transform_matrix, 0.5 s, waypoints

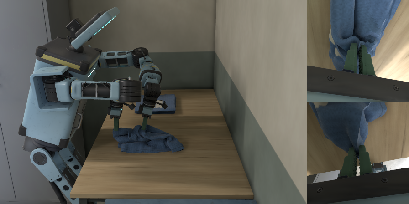R 259 -41 108, -8 -1 -100, -1 -100 1, 8. L 403 -40 112, -24 -2 -97, 0 -100 2, 6. Base. Camera 529 -1630 831, -4 94 -34, 100 3 -3
right matrix: 0.996 -0.010 -0.085 0.259 -0.011 -1.000 -0.012 -0.041 -0.084 0.012 -0.996 0.108; gripper: 0.008
left matrix: 0.970 -0.002 -0.243 0.403 -0.008 -1.000 -0.023 -0.040 -0.243 0.024 -0.970 0.112; gripper: 0.006
base: 0.000 0.000 0.000

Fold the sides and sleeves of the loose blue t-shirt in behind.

right matrix: 0.996 -0.010 -0.093 0.256 -0.011 -1.000 -0.012 -0.042 -0.093 0.012 -0.996 0.090; gripper: 0.014
left matrix: 0.966 -0.001 -0.258 0.393 -0.006 -1.000 -0.019 -0.040 -0.258 0.020 -0.966 0.093; gripper: 0.021
